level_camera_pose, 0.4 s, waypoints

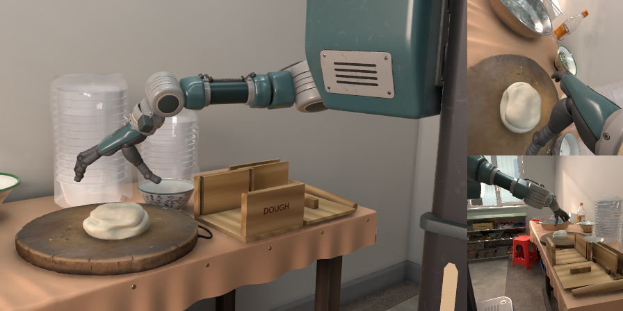R -237 314 1174, 1 98 20, -100 0 7, 96, tips 16 -36 107, 21 130 107, 4 130 108, -13 131 104, -31 125 83. Base. Camera 446, 0 21 98, 100 -2 0
R441578544501598520400500507096t500500500i500500500m500500500r500500500l500500500 B500500500

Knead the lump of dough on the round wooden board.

R441580543496596529400498494096t499500500i500500499
